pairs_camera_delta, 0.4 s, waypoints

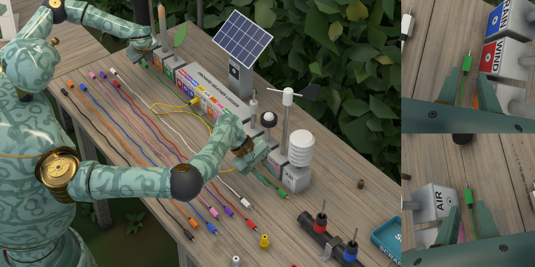R 206 134 1808, 62 70 35, -73 68 -8, 27. L -209 -277 2237, -4 23 97, 77 -61 18, 27. Base. Camera 2279, -3 -71 -71

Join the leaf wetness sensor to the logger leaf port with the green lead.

R: position x=+31 y=+34 z=+17 rotation rx=+0.0 ry=+0.0 rz=-0.1 | L: position x=-2 y=+11 z=+46 rotation rx=-0.1 ry=-0.2 rz=+0.0 | base forward=+0 left=+0 turn_left=+0.0
